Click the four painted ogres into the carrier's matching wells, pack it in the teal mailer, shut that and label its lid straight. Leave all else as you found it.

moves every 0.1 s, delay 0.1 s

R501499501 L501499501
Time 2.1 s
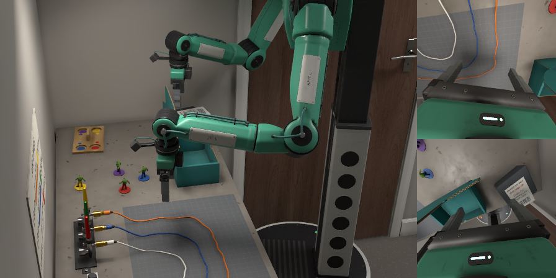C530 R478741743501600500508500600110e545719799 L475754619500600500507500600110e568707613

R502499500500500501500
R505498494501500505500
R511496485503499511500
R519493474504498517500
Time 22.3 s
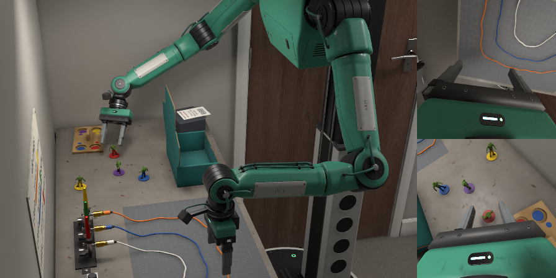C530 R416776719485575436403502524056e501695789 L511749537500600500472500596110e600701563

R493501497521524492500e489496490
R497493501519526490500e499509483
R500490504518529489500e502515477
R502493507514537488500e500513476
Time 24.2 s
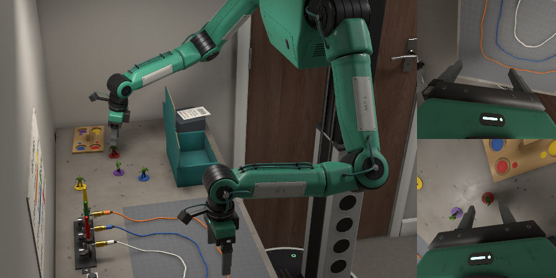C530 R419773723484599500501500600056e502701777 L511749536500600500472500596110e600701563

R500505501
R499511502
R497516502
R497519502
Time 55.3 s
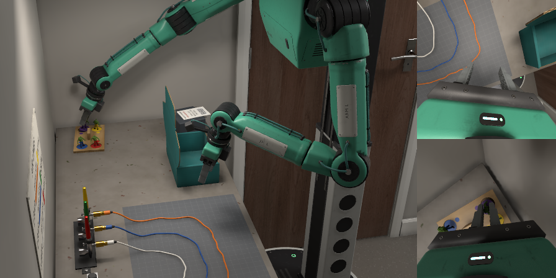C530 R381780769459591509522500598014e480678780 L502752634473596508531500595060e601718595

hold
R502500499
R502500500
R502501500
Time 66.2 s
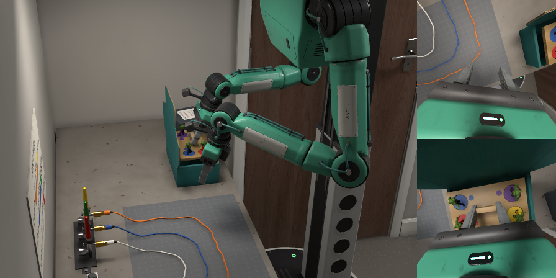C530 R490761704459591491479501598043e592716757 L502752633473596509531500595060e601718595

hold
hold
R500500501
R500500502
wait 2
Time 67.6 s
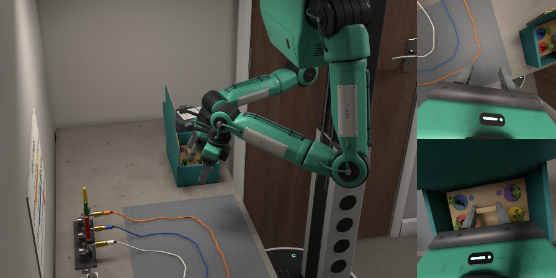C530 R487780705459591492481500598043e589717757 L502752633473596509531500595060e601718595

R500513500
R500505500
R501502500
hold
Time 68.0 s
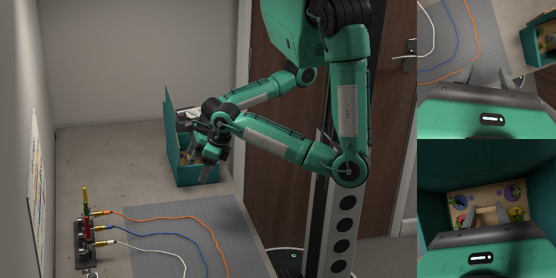C530 R486785705458591492481499598043e587718756 L502752633473596509531500595060e601718595

hold
R501502500499500500519 L498501505502497505500
R501501500 L496504512503494512500
R502491501 L492509520505489523500e541501526
R504479502500501499500 L488513527507488533500e552498534
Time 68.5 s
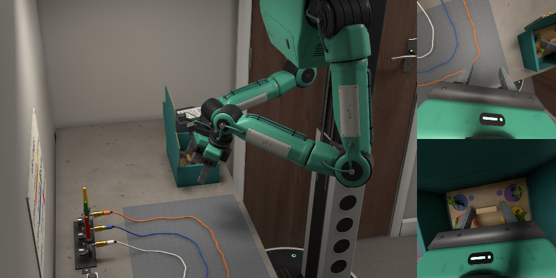C530 R486785705459591492481500598062e588718757 L500754636461592510525500597060e610719600

R504464505500503497500 L486513528509501535500e539492506
R502454509501506494500 L485509524508518531500e510487464
R495458516502509487500 L485505515506530518500e472482426
R488466523503511480500 L487502506502536505500e446476414
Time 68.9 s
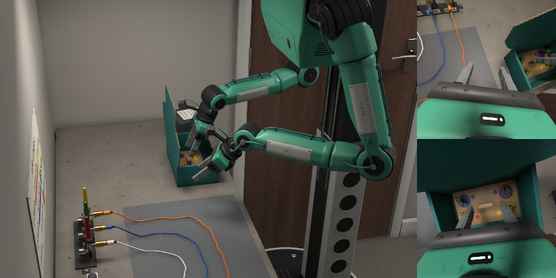C530 R488769708465593495487501599062e587719754 L494759648428564527535500594060e614714589

R487472531503500480500 L486498504495533493500e432477433
R490474543504479484500 L485493510486528482500e420486465
R490479555503463490500 L489488520479515475500e421501502
R486487559500457497500 L494486526478494473500e435515536
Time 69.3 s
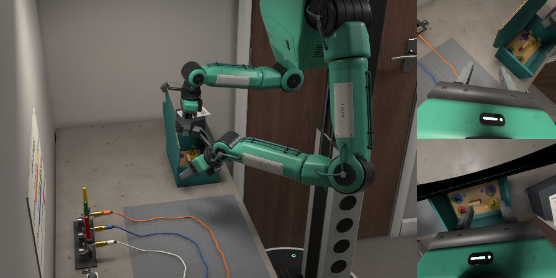C530 R482757722489599498473499596062e570721765 L487757651456578544571500570060e584709574

R481493553497458504500 L498487523481483478500
R476496542493462508500 L499490515486484485500
R476497526492472509500 L500495506492490491500
R480497511493482507500 L500498501
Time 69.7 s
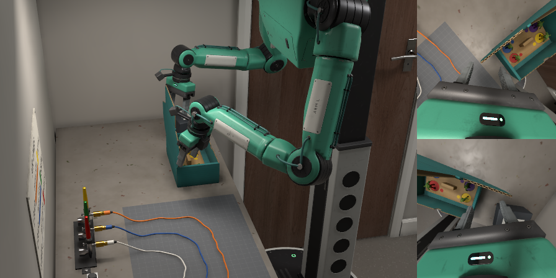C530 R475755742489598487427501569062e564714788 L486753659474595518558500582060e571714588

R489498502495491504500
R496498500498497502500
hold
hold
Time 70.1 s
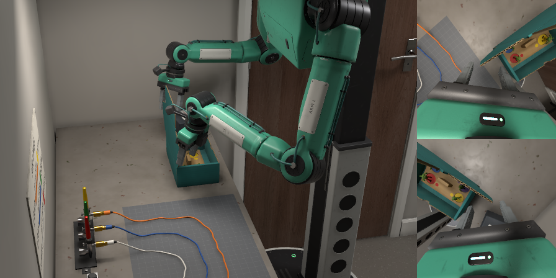C530 R468754745485596477416500555062e561711795 L486753659477596515555500584060e568715591

hold
hold
L501499499
R502499498 L501499499
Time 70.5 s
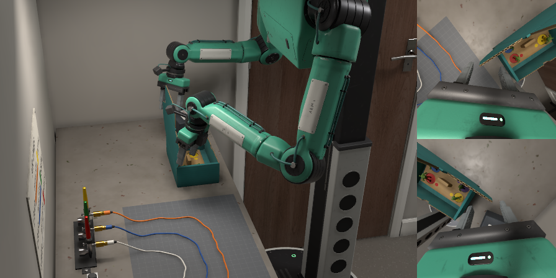C530 R468754745485596477417500555062e561711795 L486753660477596515555500584060e568715591

hold
hold
hold
R496499491500499500484 L494500502500499500486
R491499483500499500467 L488500505500499500469
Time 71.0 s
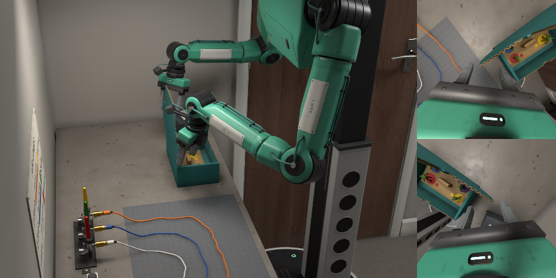C530 R468754745485596477416500555062e560711794 L486753660477596515555500584060e567715591

R490499483500499500500 L487500506
R493499488500500500500 L490500506500499499500
R500499493500505500500 L498499506501495500500
R507498497500511500500e511506487 L505498504500489501500
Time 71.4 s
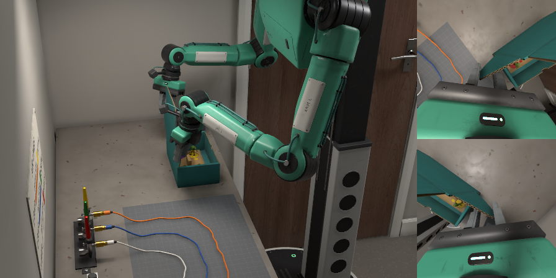C530 R464754738485596477417500555029e556714790 L480753663477596514553500585029e564715595

R512498499500519500500e521508481 L510499504500481500500
R513499498500526501500e526510474 L512499506500474500500
R514499496499530501500e528510468 L512499508500470500500
R514499494499532500500e527510462 L512499510500468500500
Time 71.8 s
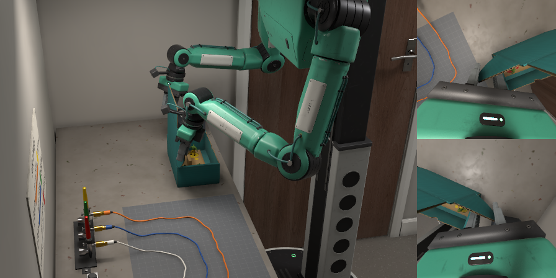C530 R468754738479596482433499575030e564716783 L483753664474596508529500596030e568718601

R513499492499532500500 L510499512500468501500
R513499491499529502500 L509499513500471502500
R514498488497517509500 L509499516500482506500
R514497485495506518500 L508499518498494509500
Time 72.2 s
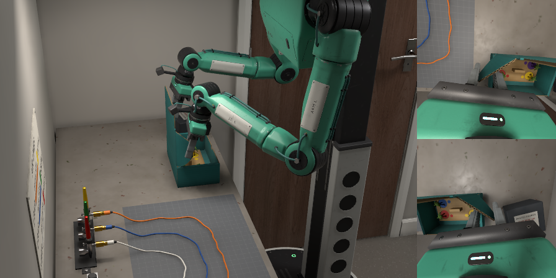C530 R474754735470595493477500597030e580719765 L488753669472596495481500598030e576722617

R515495484493500527500 L506499520497499511500
R515493486492497531471 L505499521498500512500
R511494490494497522500 L503499514499500508500
R505496496 L502499505
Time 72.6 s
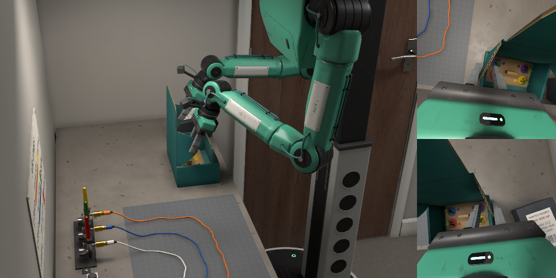C530 R479753730441580486476500597026e599712766 L490753676458591491479500598029e579723620

hold
R500499499500500502500 L499500500500500500500
R503501499499500505500 L502502505499500504500
R508503500497500510500 L506504511498500508500
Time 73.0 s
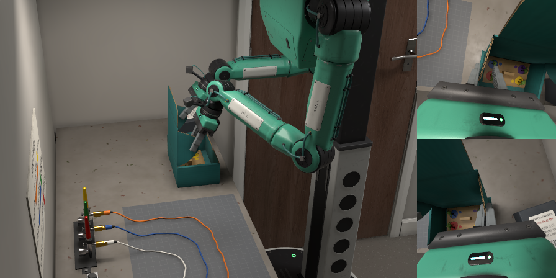C530 R479752729435574484475499597002e605709766 L489753678456589490478500598029e580723620

R511506502496500514500 L511507510498500508500
R511509502495500517500 L511509505499500507500
R510511501495500518500 L510511502499500506500
R509512501496500517500 L508512501499500505500e508500493
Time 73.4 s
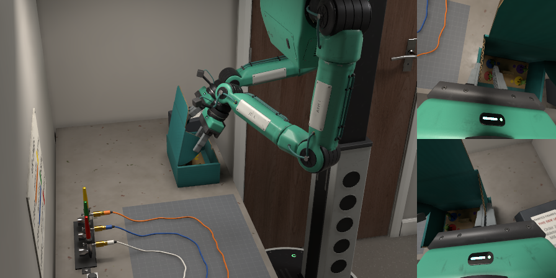C530 R483756730420557481476499597002e615703765 L493757681446583488478500598030e586723620

R509512501496500516500 L508513501499500505500
R508511501496500515500 L508511501499500505532
R506507501498500509500 L516499503
L526485504500501501500
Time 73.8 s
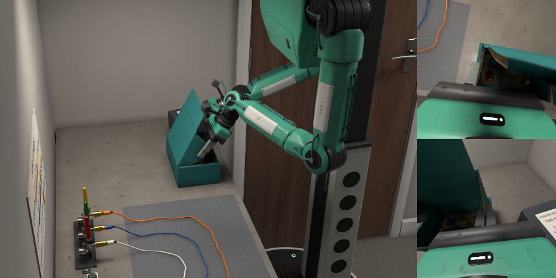C530 R486760731409535478476498597002e618701762 L497762682441579487478500598055e590723618

R502501500500500500500 L535472505501503498500
L539464508503506495500e517499494
L531460520506521492500e500499486
L521459533508538490500e478498480
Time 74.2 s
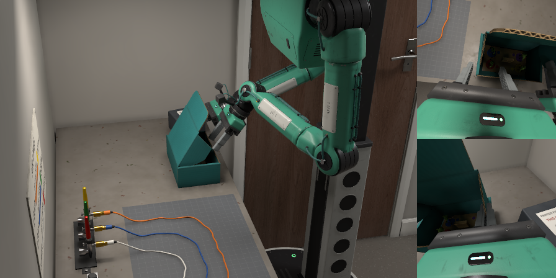C530 R487760731408534478476498597002e618701762 L512749686444582494486497599062e596723614

R500501500 L512457540509548488500e456497482
L507459541508551488500e440495491
L499458539504550489500
L491457534500546491500
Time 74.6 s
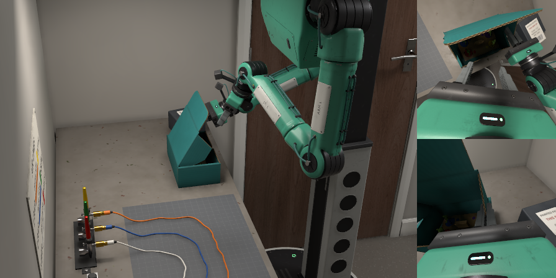C530 R487760731408534478476498597002e618701762 L517734700464588532544485589062e581722610

L477459523494537494500
L464462513489529497500
L455471505485523500500e416456515
L449482500483518502500e414442500
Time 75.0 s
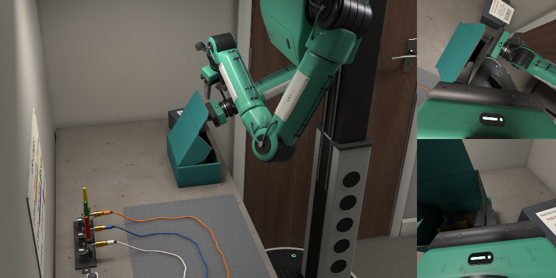C530 R487760731408534478476498597002e618701762 L505715711495594533586487550062e537708620

L447492496484515503500e424436492
L450497494487513502500e440439493
L461500494491509501500e462456498
L474500497495506500500e481476503
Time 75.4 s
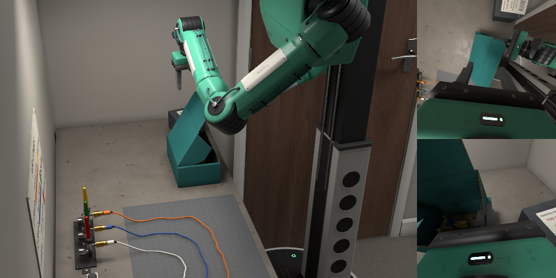C530 R486760731408534478476498597002e618701762 L483713709497599512595499532062e511684618

L489500498498503499500
L497499499499501500500
hold
hold
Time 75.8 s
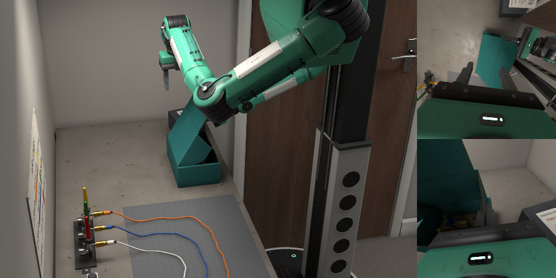C530 R486760731408534478476498597002e618701762 L478713709498600508596499528062e509681619

L510517506496503499500
L519534511492506499500
L524535511494505499500
L524528507
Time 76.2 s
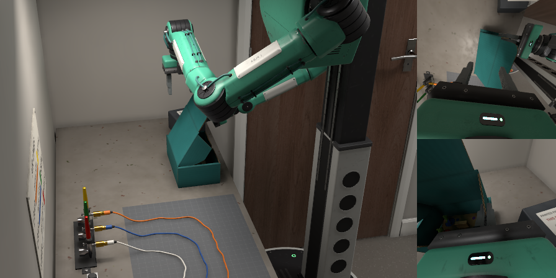C530 R486760731408534478476498597002e618701762 L481721711499600502597500524062e510683623

L522527503
L519529502
L513531501
L506530500
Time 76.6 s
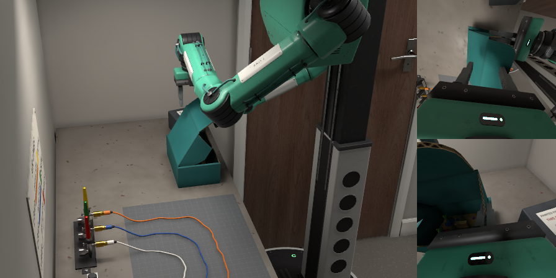C530 R487761731408533478476498597002e618701762 L491734714500600501598499522062e516690625

L499527498499500501500
L495520497
L498505498
L503491499
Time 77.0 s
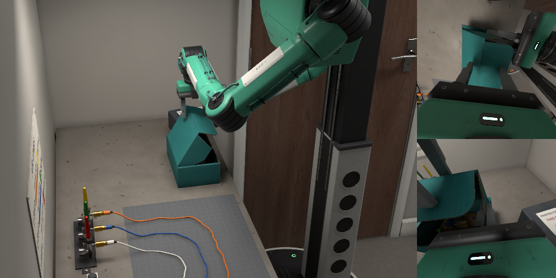C530 R486761731408533478476498597002e618701762 L491743714500600501598499522062e518692625

L503486500
R501500500500500499524 L502488499
L501492499
hold
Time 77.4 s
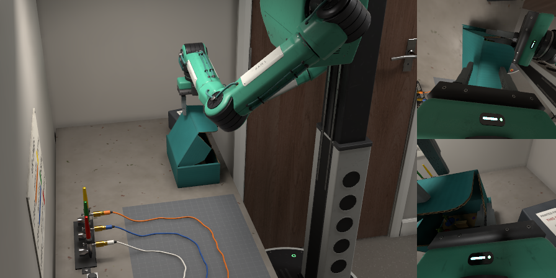C530 R486761731408534478476498597019e618701762 L492739714500600500598500522062e517691625

R501499499
R504499500
R518500503
R531501507500499499500
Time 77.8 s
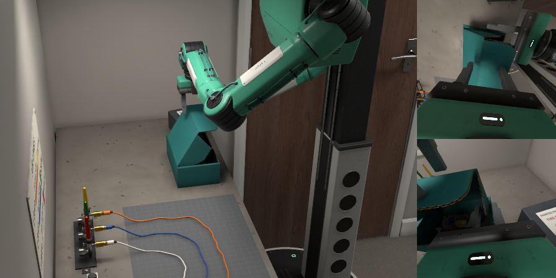C530 R487761731409534478476498597026e620699762 L492739714500600500598500522062e517691625

R528501511500495496500
R516501514500490493500
R500505518502489491500
R488508519503490491500
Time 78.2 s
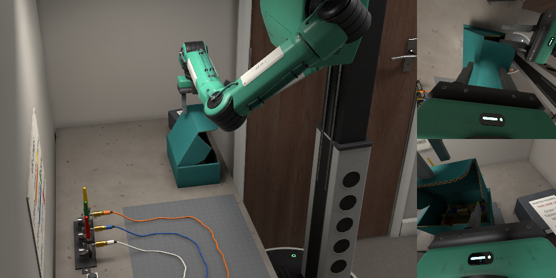C530 R497761735413539471469500595026e621694775 L492738714500600500598500522061e517691625

R479510507503492493500 L500500500
R476512494502495495500
R484513490
R494514492501499499500 L502501498
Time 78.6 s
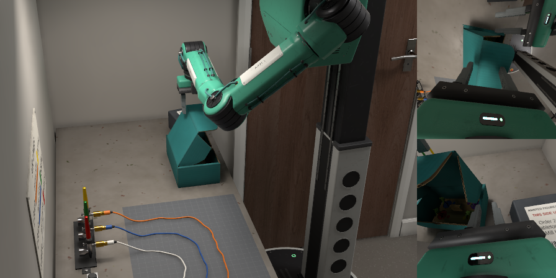C530 R487767738421550463458500591026e605697793 L492739714500600500598500522062e517691625

R500509495 L502511499
L501523500500500501493
L500529500500500502500
L500529500499500505487
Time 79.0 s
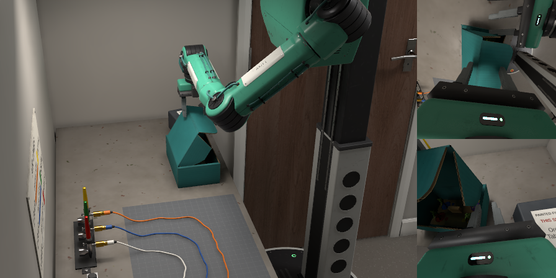C530 R487768737421549462457501590026e603698793 L492744714498600500597501522056e519692625

L503532500496500514500
L503526499494500524500
L505522500495500524500e505505504
L506522500495500521500
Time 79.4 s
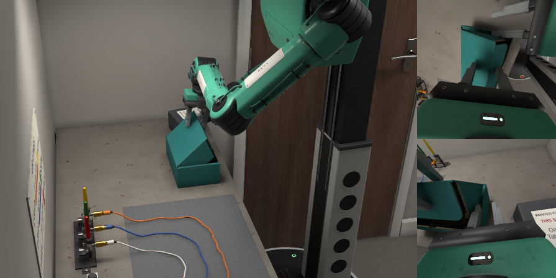C530 R486768737421548462457501590026e603698793 L493754714479598495595521522048e521695626

L505520500495500521500
L505518500496500520500
L504510499499500506500
L503504498502500490506
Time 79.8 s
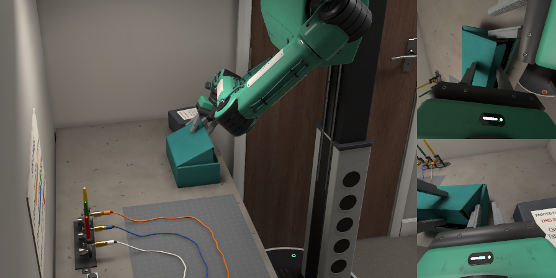C530 R486768737421548462457501590026e603698793 L496762715451586489584550519048e524698630

L504503496504500482500
R502506500 L507506496505500480519
R502498504503503497500 L510510497504500480500
R502489510504506495500 L512511500504500482500e502502497
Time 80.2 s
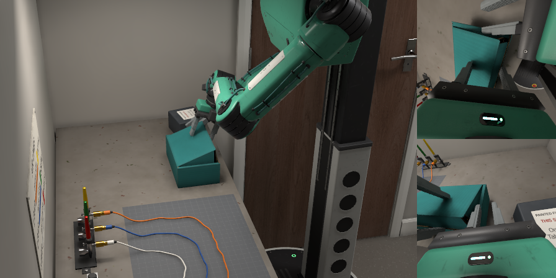C530 R486768737421549463458501591026e604698793 L498765714473596494594528521068e526699626

R498484515504510493500 L510515500503500487500
R496486516503511493500 L506515500502500494500
R498492511502508495500 L503512500
L502505500
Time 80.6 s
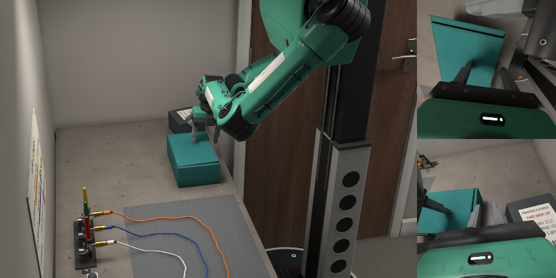C530 R485763743422558476470500596026e609698787 L501771715487599498597513522068e527701626

R501499500 L501492500
L501482499500500499500
L500481499
L502488499
